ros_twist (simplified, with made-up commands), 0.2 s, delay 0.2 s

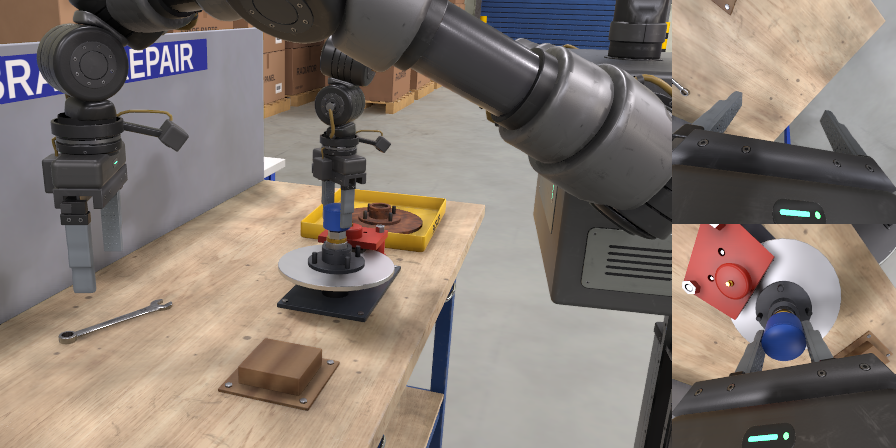R 473 -250 162, 0 0 -100, -70 71 0, 49. L 621 313 270, 0 0 -100, -27 96 0, 110. Base. Camera 234 946 544, 19 -93 -31, -98 -21 3

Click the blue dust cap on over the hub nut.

right_twist: {linear: {x: -0.001, y: -0.001, z: -0.085}, angular: {x: 0.00, y: 0.00, z: 0.00}}
right_gripper: {position: 0.040}
left_twist: {linear: {x: 0.000, y: 0.000, z: 0.000}, angular: {x: 0.00, y: 0.00, z: 0.00}}
left_gripper: {position: 0.110}
cmd_vel: {linear: {x: 0.000, y: 0.000}, angular: {z: 0.00}}
